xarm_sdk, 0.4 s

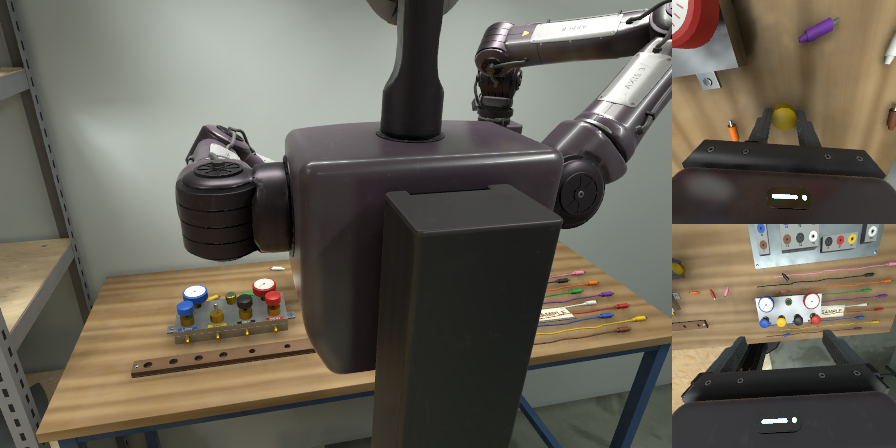R 405 -315 343, 0 0 -100, 0 -100 0, 110. L 550 52 15, 0 0 -100, 98 -22 0, 34. Base. Camera -454 194 673, 89 -19 -42, -20 -98 1
right.set_servo_cartesian([405.3, -315.0, 343.5, -179.9, 0.1, 0.0])
right.set_gripper_position(850)
left.set_servo_cartesian([549.8, 51.7, 15.1, 180.0, 0.2, 77.3])
left.set_gripper_position(266)
base.move(0.0, 0.0, 0.0)

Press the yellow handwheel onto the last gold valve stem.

right.set_servo_cartesian([405.1, -315.1, 343.5, -179.9, 0.1, 0.0])
left.set_servo_cartesian([549.0, 52.7, 60.1, 180.0, 0.2, 77.3])
left.set_gripper_position(181)
